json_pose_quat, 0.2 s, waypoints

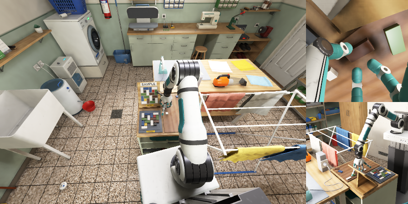R 612 -101 42, 0 0 -100, -24 -97 0, 34, tips 0 -25 147, 113 -37 129, 15 20 147, -14 20 146, -111 -36 131. Base. Camera 17 168 885, 61 -15 -78, -24 -97 0
{"arm": {"position": [0.612, -0.101, 0.042], "rotation": [0.001, 0.993, -0.119, -0.002], "gripper": 0.034, "thumb": [0.000, -0.025, 0.147], "index": [0.113, -0.037, 0.129], "middle": [0.015, 0.020, 0.147], "ring": [-0.014, 0.020, 0.146], "little": [-0.111, -0.036, 0.131]}, "base": [0.000, 0.000, 0.000]}

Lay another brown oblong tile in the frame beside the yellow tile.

{"arm": {"position": [0.612, -0.102, 0.036], "gripper": 0.029, "thumb": [0.000, -0.021, 0.146], "middle": [0.013, 0.018, 0.147], "ring": [-0.012, 0.017, 0.146], "little": [-0.113, -0.037, 0.128]}, "base": [0.001, 0.000, 0.000]}
